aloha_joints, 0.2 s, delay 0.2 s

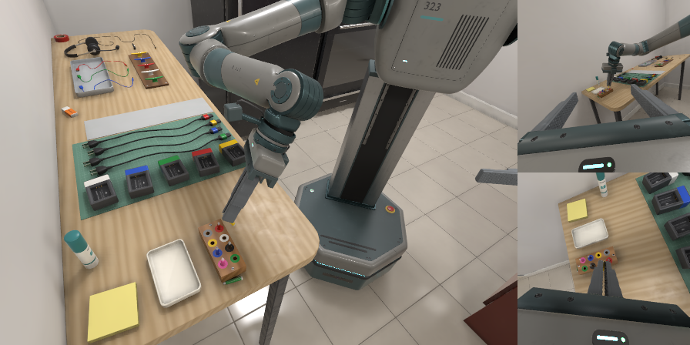R joints 65 52 -67 112 48 -101 -57, 647 -385 77, 36 -32 -88, -90 -35 -25, 5. L joints 33 31 -22 108 107 -58 128, 598 50 216, 14 -99 -7, -99 -14 -8, 128. Torso joints 659. Camera 965 -260 514, -71 -16 -69, -27 96 6
[0.572, 0.543, -0.391, 1.878, 1.862, -1.018, 2.231, 1.00, 1.135, 0.914, -1.163, 1.955, 0.835, -1.755, -0.998, 0.04, 0.659]

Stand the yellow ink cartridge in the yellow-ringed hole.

[0.572, 0.543, -0.391, 1.879, 1.862, -1.018, 2.231, 1.00, 1.217, 0.884, -1.269, 1.887, 0.839, -1.731, -1.445, 0.00, 0.659]
